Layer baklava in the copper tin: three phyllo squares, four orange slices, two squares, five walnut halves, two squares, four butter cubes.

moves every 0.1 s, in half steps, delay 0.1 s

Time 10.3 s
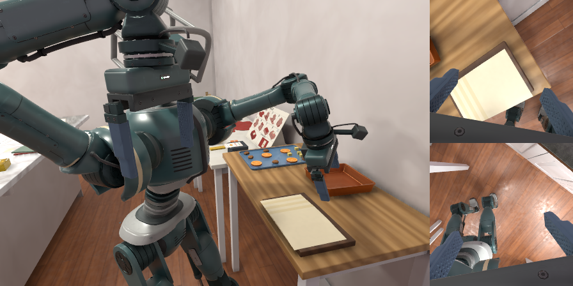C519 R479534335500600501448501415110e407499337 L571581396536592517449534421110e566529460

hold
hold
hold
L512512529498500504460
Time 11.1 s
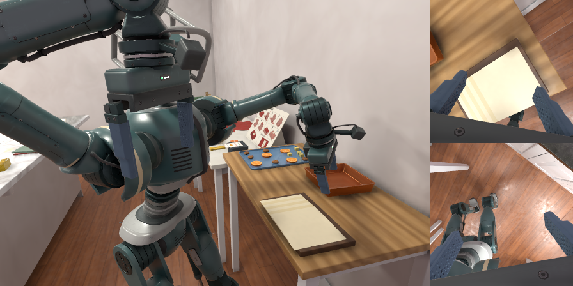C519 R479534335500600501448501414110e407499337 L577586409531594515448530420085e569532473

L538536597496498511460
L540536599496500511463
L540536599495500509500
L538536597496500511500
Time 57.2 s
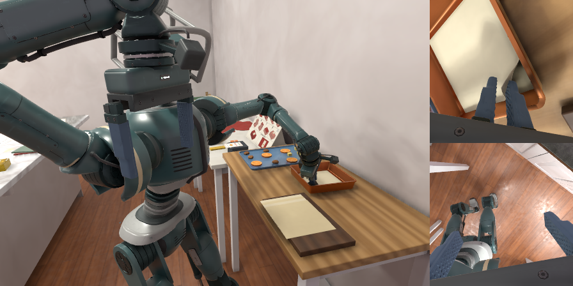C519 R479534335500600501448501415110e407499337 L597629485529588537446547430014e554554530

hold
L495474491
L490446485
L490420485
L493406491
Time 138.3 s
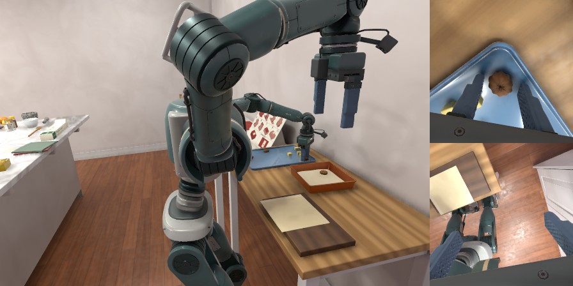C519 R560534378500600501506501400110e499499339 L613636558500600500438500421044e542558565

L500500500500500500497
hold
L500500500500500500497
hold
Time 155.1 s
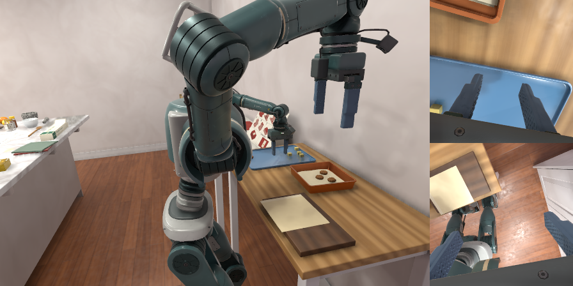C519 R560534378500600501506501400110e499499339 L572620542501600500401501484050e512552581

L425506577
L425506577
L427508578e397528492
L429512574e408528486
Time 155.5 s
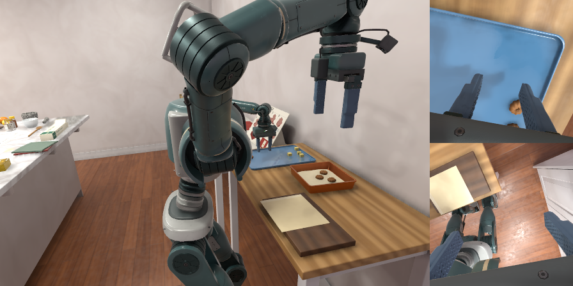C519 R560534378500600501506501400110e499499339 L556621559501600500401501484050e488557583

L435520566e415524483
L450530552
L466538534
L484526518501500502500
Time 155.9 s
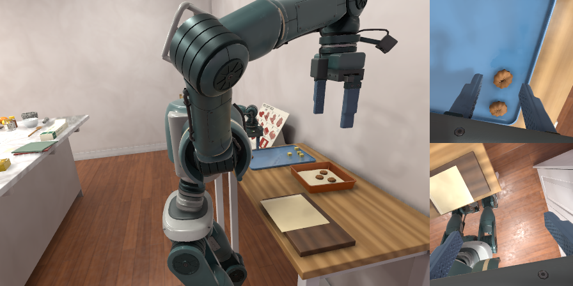C519 R560534378500600501506501400110e499499339 L544626571501600500401501484050e470562580

hold
hold
hold
hold
L500516503
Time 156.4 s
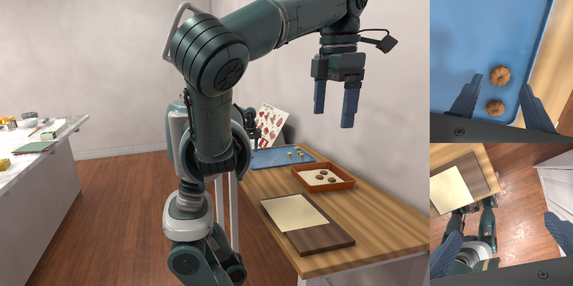C519 R560534378500600501506501400110e499499339 L542628573500600500401500484050e468562580

L499534506
L498540504
L498534501
L500520500
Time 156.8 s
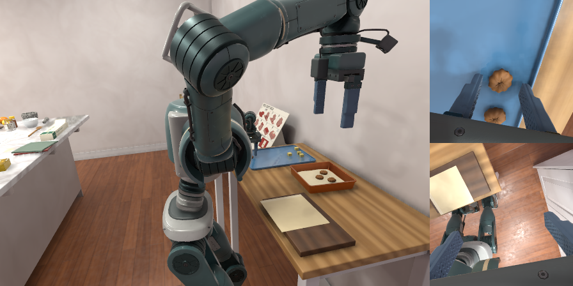C519 R560534378500600501506501400110e499499339 L542635573500600500401500484050e469562580

hold
hold
L500500500500500500497
hold
hold
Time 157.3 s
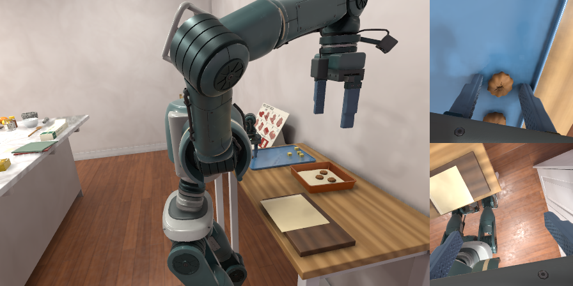C519 R560534378500600501506501400110e499499339 L542637573500600500401500484050e470561580

L500498500500500500497
hold
L500500500500500500497
hold
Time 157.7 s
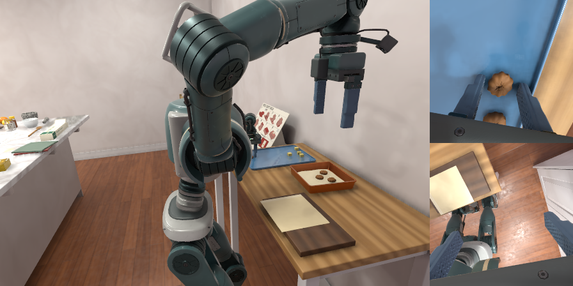C519 R560534378500600501506501400110e499499339 L542636573500600500401500484044e470561580

L500500500500500500497
hold
L500500500500500500497
hold
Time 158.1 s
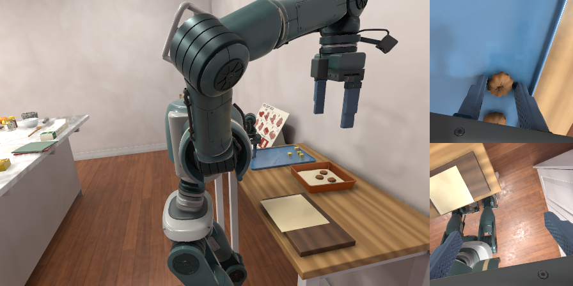C519 R560534378500600501506501400110e499499339 L542636573500600500401500484038e470561580

L500500500500500500497
hold
L500500500500500500497
hold
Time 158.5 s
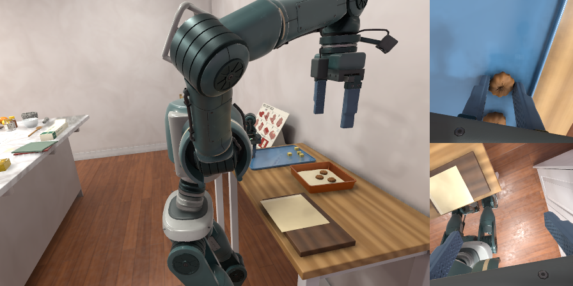C519 R560534378500600501506501400110e499499339 L542637573500600500401500484032e470561580

L500500500500500500497
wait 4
L500470500e489510496
L502440499
L506424495
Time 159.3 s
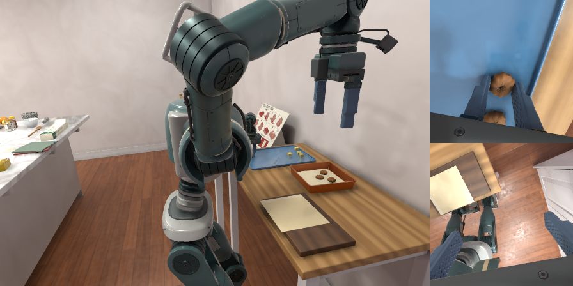C519 R560534378500600501506501400110e499499339 L542634574500600500401500484030e469562580

L513424484
L533440464
L553462441
L564482426
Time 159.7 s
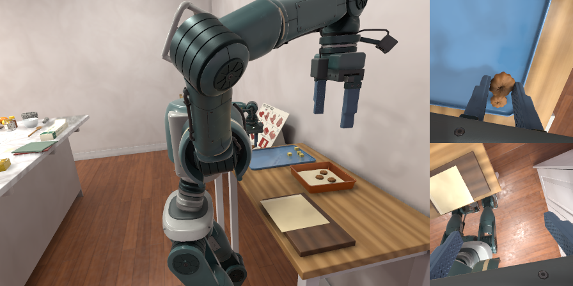C519 R560534378500600501506501400110e499499339 L546619570500600500401500484030e471562580

L568494421
L569498420
L570500421
L570500421
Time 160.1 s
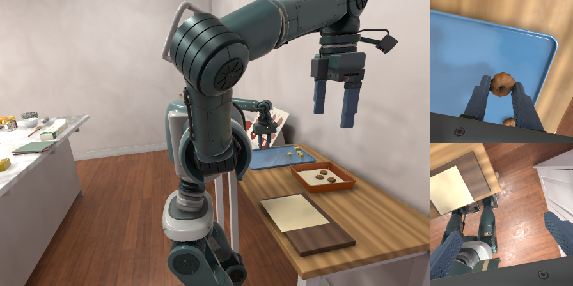C519 R560534378500600501506501400110e499499339 L560616553500600501401500484030e492556583

L570498421499500498500e605472481
L568498421
L569498423
L569500420
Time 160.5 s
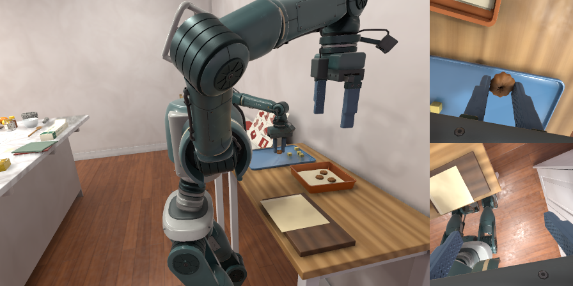C519 R560534378500600501506501400110e499499339 L575616537500600501401500484030e515551580

L569500420
L568498421
L567498424e581486441
L558500434
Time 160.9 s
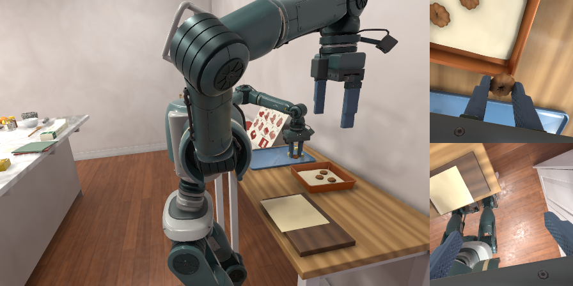C519 R560534378500600501506501400110e499499339 L590616519499600500401499484030e535549570

L546498448
L526498472
L508500491
hold
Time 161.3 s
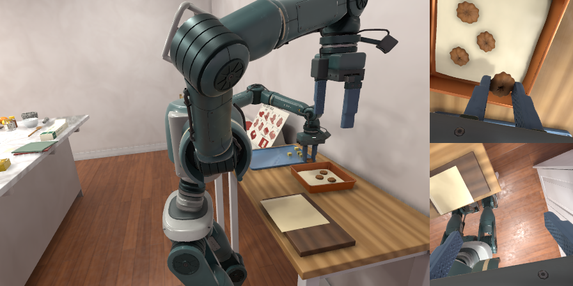C519 R560534378500600501506501400110e499499339 L600616508499600500401499484030e547547560

hold
L500524503
L498550501
L498564501
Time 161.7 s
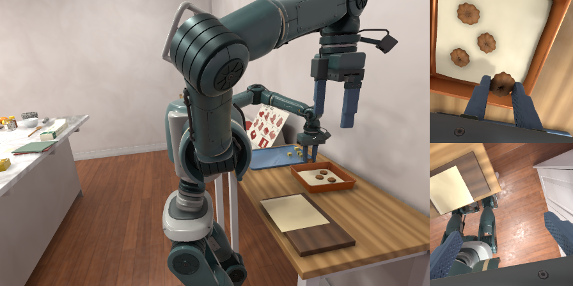C519 R560534378500600501506501400110e499499339 L600618508500600500401500484030e547548560

L500562500
L500552500
L500540500
L500522500
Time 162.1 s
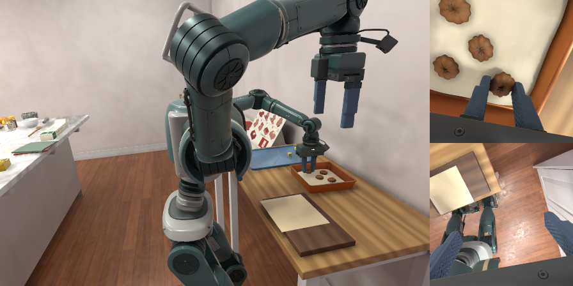C519 R560534378500600501506501400110e499499339 L599630508500600500401500484030e548554559

hold
L500500500
hold
L500500500500500500508
hold
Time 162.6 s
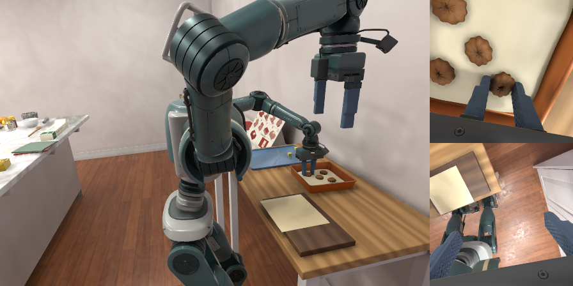C519 R560534378500600501506501400110e499499339 L599633508500600500401500484030e549555559

hold
hold
hold
hold
L500470500
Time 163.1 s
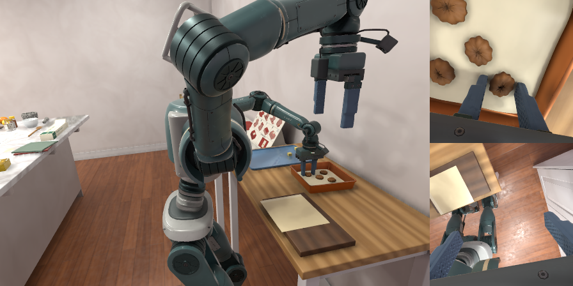C519 R560534378500600501506501400110e499499339 L599633508500600500401500484038e549555559

L500442503500500500507
L491422515
L478424530e465462530
L458452553
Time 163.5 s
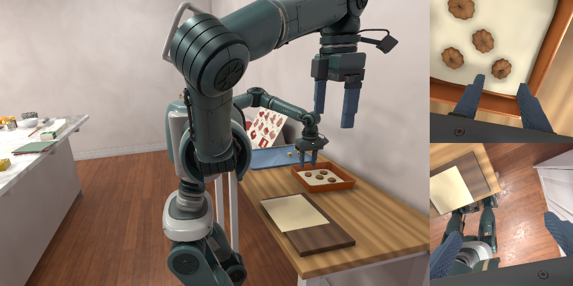C519 R560534378500600501506501400110e499499339 L598621510500600500401500484045e546551561

L441486577
L434504588
L434506588
L434506585
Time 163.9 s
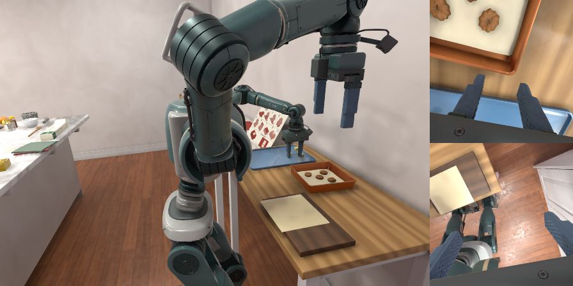C519 R560534378500600501506501400110e499499339 L586617527500600500401500484045e531549572

L433508586
L434508588
L434506588
L436506586
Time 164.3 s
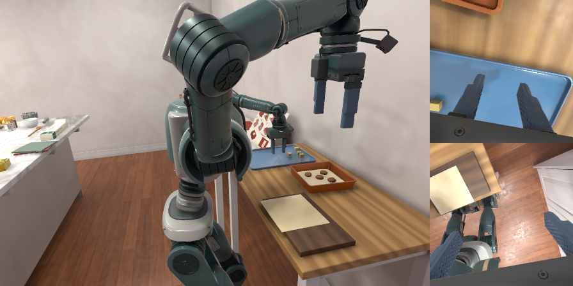C519 R560534378500600501506501400110e499499339 L572619545500600500401500484045e509553581

L434508585
L434508588
L434506588
L434506588e413526487
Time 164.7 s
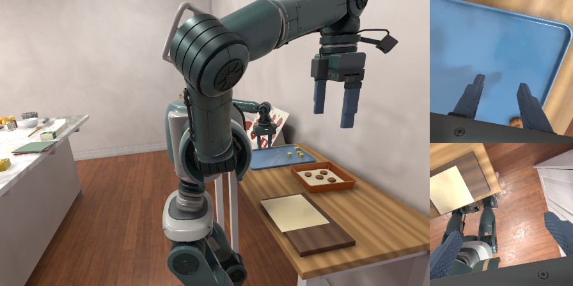C519 R560534378500600501506501400110e499499339 L558620564500600500401500484045e487558583

L434510585
L439514581
L441520577
L455530559
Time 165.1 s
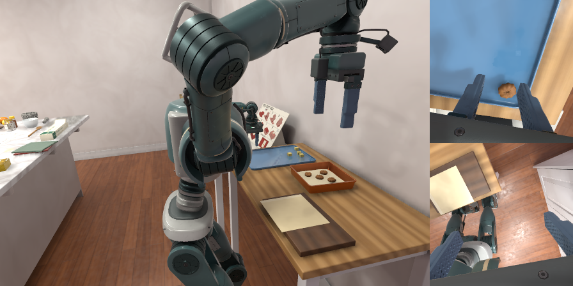C519 R560534378500600501506501400110e499499339 L544623582500600500401500484045e470562580

L471538538
L486526518
L497510505
L500500500
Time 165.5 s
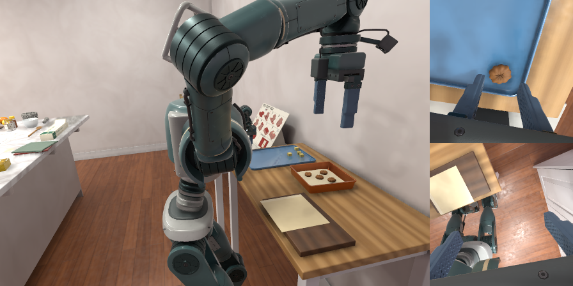C519 R560534378500600501506501400110e499499339 L538629589500600500401500484045e465563578

hold
hold
hold
L502518499e503506500
L502534499e507504502
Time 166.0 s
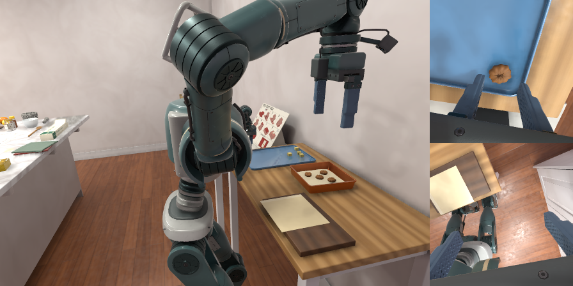C519 R560534378500600501506501400110e499499339 L538629589500600500401500484045e464563578

L501538502e510504503
L500534500
L500520500
hold
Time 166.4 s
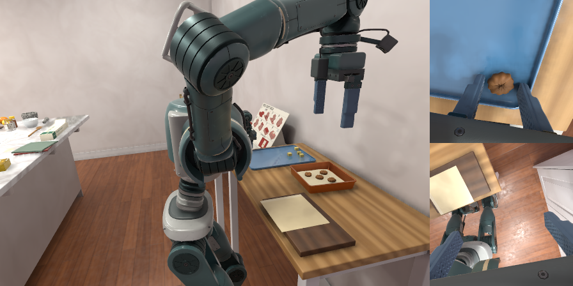C519 R560534378500600501506501400110e499499339 L539637589500600500401500484045e466563579

hold
L500500500500500500497
L500500500500500500496
hold
L500500500501500502497
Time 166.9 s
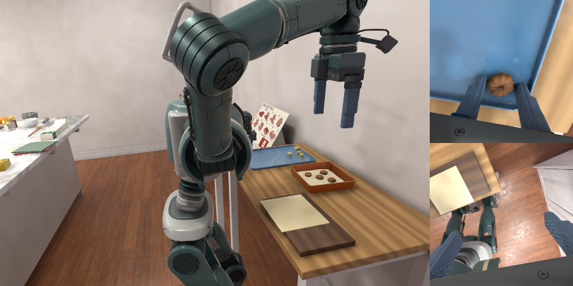C519 R560534378500600501506501400110e499499339 L539637589500600500401500484041e466563579

hold
L500500500500500500497
hold
L500500500500500500497
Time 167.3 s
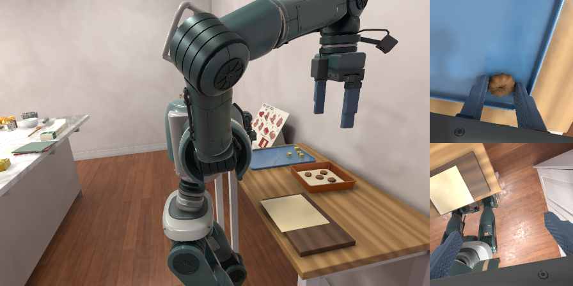C519 R560534378500600501506501400110e499499339 L539637589500600500401500484035e466563579

hold
hold
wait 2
L500468500
L502436499
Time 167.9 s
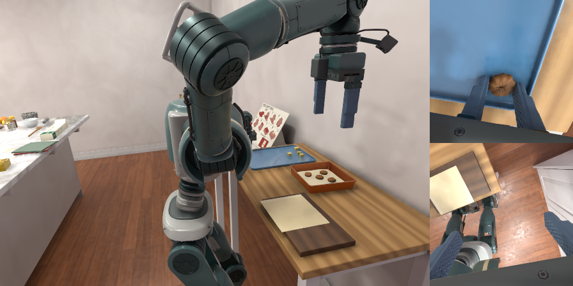C519 R560534378500600501506501400110e499499339 L539637589500600500401500484033e466563579

L505418491
L514420479e503506500
L531440452
L550464428
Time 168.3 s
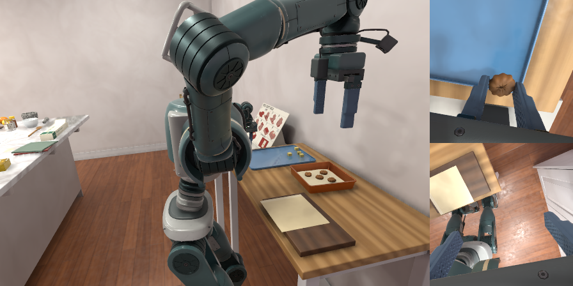C519 R560534378500600501506501400110e499499339 L540621587500600500401500484033e465563578

L557484411
L559496407
L560500405499500498500
L561500406
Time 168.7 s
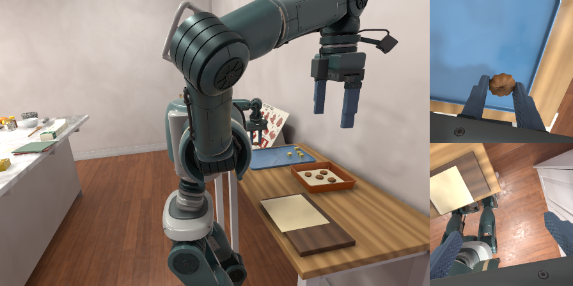C519 R560534378500600501506501400110e499499339 L551617569499600501401500484033e477560582

L561500406
L561500406
L559500407
L561498406
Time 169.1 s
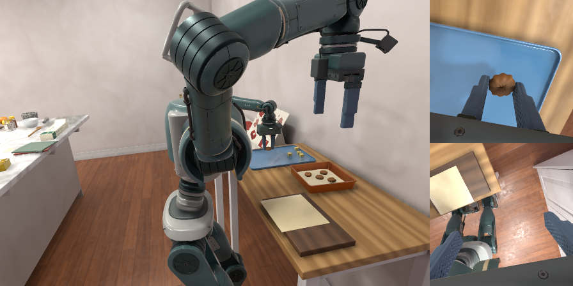C519 R560534378500600501506501400110e499499339 L564617549500600501401500484033e498555583

L561498406e606474473
L561498406
L561498409
L559500407
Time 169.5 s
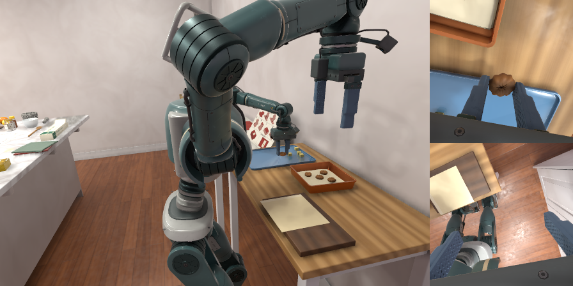C519 R560534378500600501506501400110e499499339 L577616529500600501401500484033e521550577

L559500407
L561498406
L561498406e581492428
L558498409499500498500e573492425
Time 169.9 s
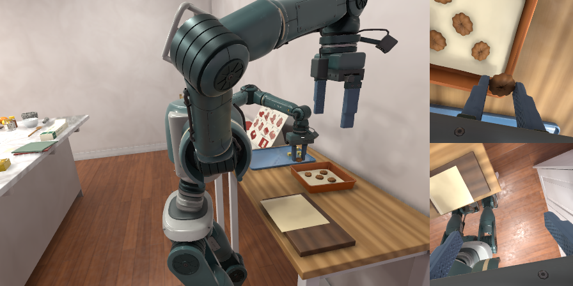C519 R560534378500600501506501400110e499499339 L590616509499600501401500484033e542548565

L550500422
L540500438
L523500464
hold
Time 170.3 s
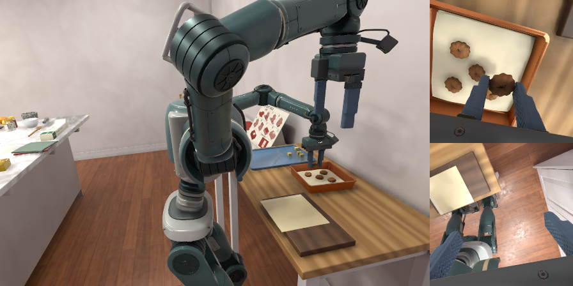C519 R560534378500600501506501400110e499499339 L601616492499600500401500484033e555548550

hold
hold
L501524502
L500550500
